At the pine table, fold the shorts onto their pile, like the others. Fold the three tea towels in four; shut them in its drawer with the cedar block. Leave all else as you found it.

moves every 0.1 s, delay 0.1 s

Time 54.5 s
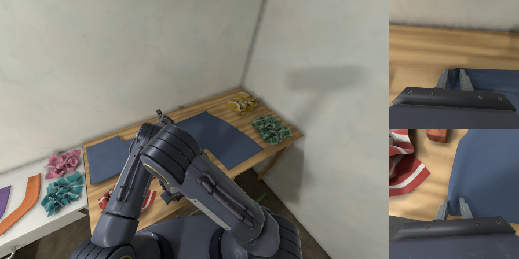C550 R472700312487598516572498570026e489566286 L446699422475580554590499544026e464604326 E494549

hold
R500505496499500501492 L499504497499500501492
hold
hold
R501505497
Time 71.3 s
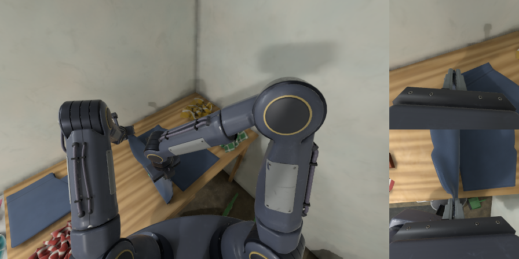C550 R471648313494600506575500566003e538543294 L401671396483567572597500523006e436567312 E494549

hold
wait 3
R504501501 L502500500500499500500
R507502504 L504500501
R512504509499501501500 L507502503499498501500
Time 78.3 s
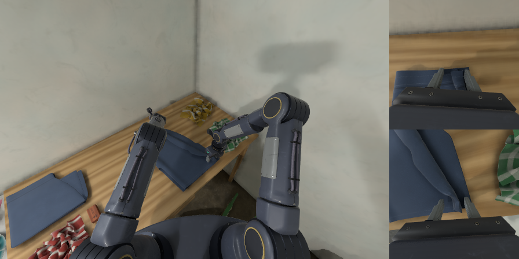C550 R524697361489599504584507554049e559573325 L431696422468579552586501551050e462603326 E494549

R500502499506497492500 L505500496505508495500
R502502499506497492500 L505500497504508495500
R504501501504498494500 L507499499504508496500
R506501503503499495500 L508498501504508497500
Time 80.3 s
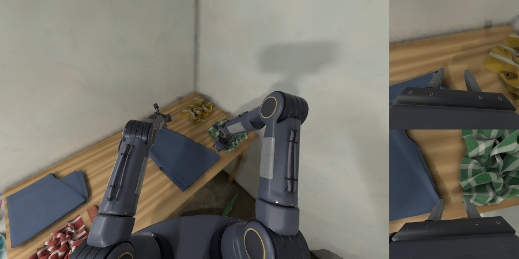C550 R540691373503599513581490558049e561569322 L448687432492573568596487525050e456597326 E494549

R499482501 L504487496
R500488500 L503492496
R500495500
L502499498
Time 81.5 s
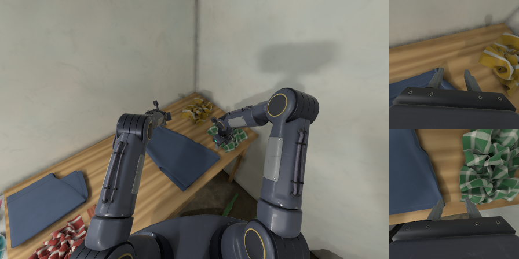C550 R537684376502599512576490564054e562567320 L449682426495576565597489521050e454591324 E494549

R485498508498483501503 L499499466492511502500
R485499508497482500500 L499499465492511503500
R484498507497482500503 L499500466491511503505
R484499506498482500500e497519512 L499501466491511503500
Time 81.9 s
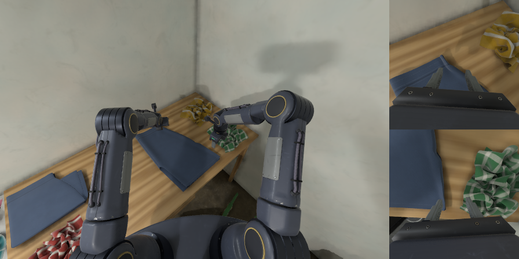C550 R530683380499600508556494583060e563572324 L448682411501583555600495505060e444579320 E494549

R484499507498483501500 L499500467491511503500
R483500507498482501500 L500500467491511503500
R483500507498482501505 L501500469491511502505
R483500505498483500500 L501501469491511502500
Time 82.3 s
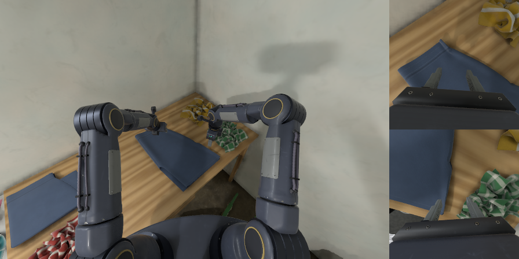C550 R523682383497600505536497593065e563576326 L447682400505589546600498492065e438574316 E494549

R484500505498483500500 L501501470491511503500
R483500506498482500500 L502501471492512504500
R484501506498482500504 L503501472492512504504
R483502506500482499500 L503502473492512503500
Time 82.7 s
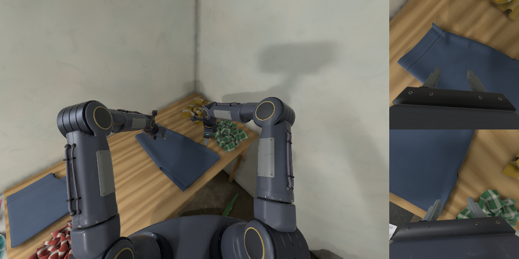C550 R515683386497600500508500600069e559583330 L448682387508594533596501473069e432570313 E494549

R483503505501482499500 L502504473493513504500
R481505505501482500500 L502505473493513504500
R483506504500483500504 L503506475493513504504
R482507504500483499500 L504507476493513504500
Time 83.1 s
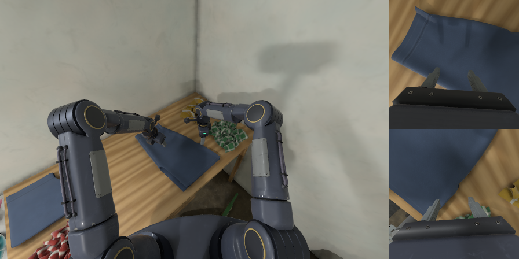C550 R508684389497600500483500599073e554588333 L448684377508597521590502456073e429569311 E494549

R481508504501482499500 L503509475494513504500
R482509504501482500500 L503509476494512504500
R482510503501482500504 L504510477493512504504
R482511503500482499500 L505511478493513504500
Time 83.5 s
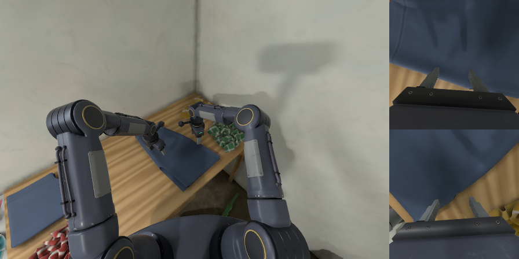C550 R500688391498600500458500591077e547594335 L449688367505599511580502440077e430569312 E494549

R481512502500483499500 L505511478494513504500
R482511502501484500500 L504511480494512504500
R486509501501486500500 L504509484495510503500
R490507500501490500500 L504507489496507502500
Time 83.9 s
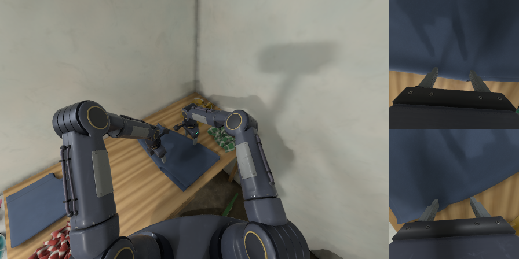C550 R492692392500600500438500579077e540601336 L450693360501600502569501427077e431571313 E494549

R494504499500494500503 L503504493498504502503
R498502499 L502502496499502501500
hold
R501500498501500500500
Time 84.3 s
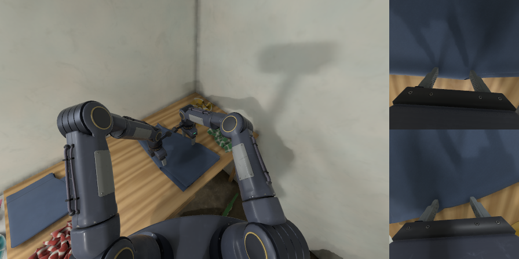C550 R490694393500600499434500575080e538603336 L451694358500600500566500425080e432572314 E494549

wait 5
R501499498
hold
hold
hold
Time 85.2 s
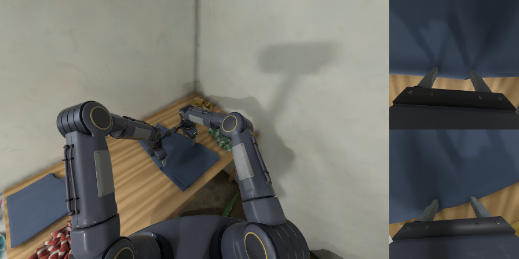C550 R490694393500600500434500575080e538602336 L451694358500600500566500425080e432572314 E494549

R501502497 L501503498
R500506496 L501506498
R499510496 L501510499
R498513496 L501512499
R499511497 L501511499
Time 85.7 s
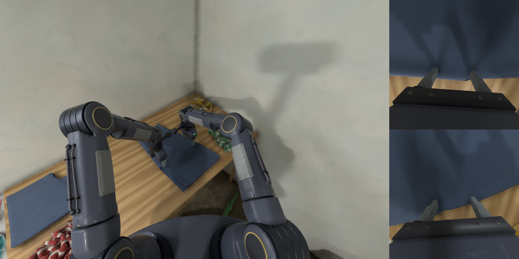C550 R489696392500600500434500575080e537605336 L451697358500600500566500425080e432574315 E494549

R501507498 L501508499500500500497
R502503498 L501504499
R502503498500500500497 L502503499
L502502499500500501496
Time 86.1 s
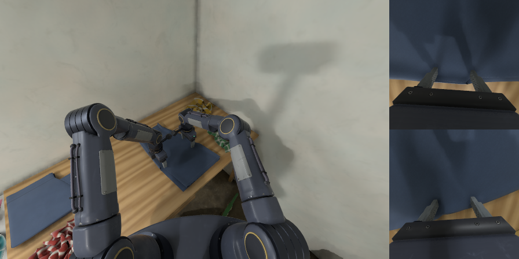C550 R489699392500600500434500575080e537606336 L451700358500600500566500425080e433576316 E494549

hold
R501500498500500500496 L501501498500500500503
R501500498500500500509
hold
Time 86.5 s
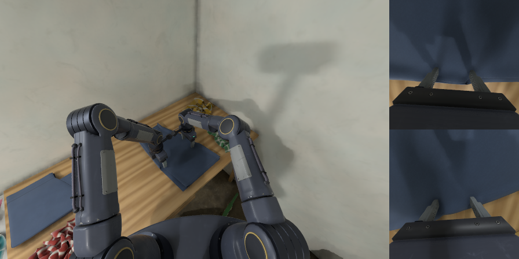C550 R489700392500600500434500575076e536606337 L451700358500600500566500425076e433576316 E494549

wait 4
R502501498
L501502498
R502502498 L501503498
R501503498 L501504498
R501504498 L501504498
